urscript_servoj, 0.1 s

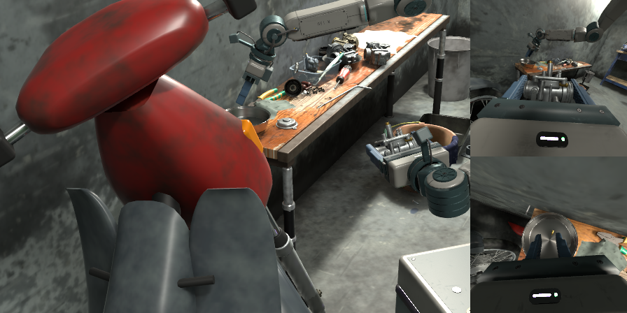R joints 7 36 68 -148 53 11, 559 -601 596, 42 -15 -90, -38 -93 -2, 28. L joints -8 -6 84 84 -89 84, 385 -20 684, 1 -100 0, -99 -1 14, 87. Torso joints 695. Camera 939 1084 1264, -18 -88 -44, -97 23 -5
servoj([0.1222, 0.6239, 1.1913, -2.5790, 0.9258, 0.1975]) # right
rq_move(189) # right
servoj([-0.1316, -0.1083, 1.4681, 1.4648, -1.5497, 1.4721]) # left
rq_move(53) # left
set_torso([0.695])

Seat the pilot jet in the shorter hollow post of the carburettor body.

servoj([0.2085, 0.5702, 0.9981, -2.6165, 0.8365, 0.1276]) # right
servoj([-0.1322, -0.1081, 1.4691, 1.4668, -1.5506, 1.4719]) # left
rq_move(77) # left
